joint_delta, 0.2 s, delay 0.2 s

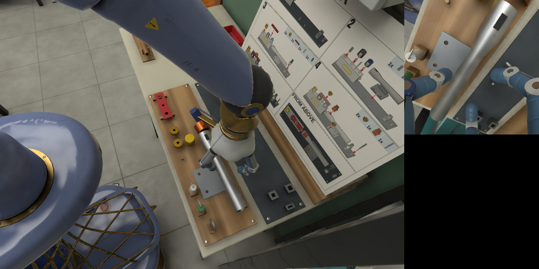R joints 24 33 -1 109 1 38 -16, 463 -183 75, 1 1 -100, 99 -17 0, 58, tips 0 -37 147, 32 18 146, -32 19 146. Torso joints 542. Base. Camera 278 -332 593, 29 40 -87, 82 -57 2

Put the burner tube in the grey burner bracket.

R502508498501500492501501t500500500i500500500m500500500 B500500500
